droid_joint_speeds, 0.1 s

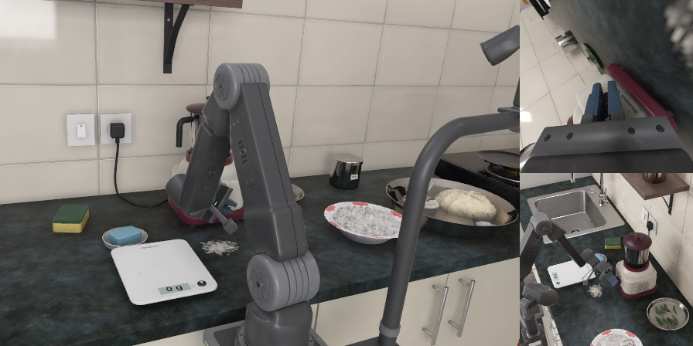R joints -6 27 129 -98 57 77, 444 -96 70, 42 -78 -45, 0 50 -87, 9. Camera -583 371 551, 83 -45 -33, -44 -89 8

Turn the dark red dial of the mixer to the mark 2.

[0.10, -0.22, -0.01, 0.28, -0.65, -0.18, 1.00]
